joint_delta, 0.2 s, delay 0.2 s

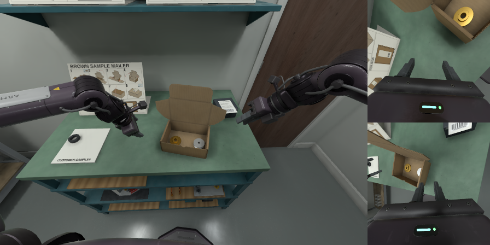R joints 109 64 -97 109 -65 19 -50, 518 -183 211, 25 46 -85, 28 -87 -40, 25. L joints 115 64 -117 118 -63 -12 -100, 521 258 123, 45 -4 -89, -79 -49 -38, 73. Torso joints 745. Base. Head 6 46. Camera 136 8 577, 69 7 -72, 10 -100 0

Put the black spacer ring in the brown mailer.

R500499500499500500500500 L465608492341517595317500 B500500500
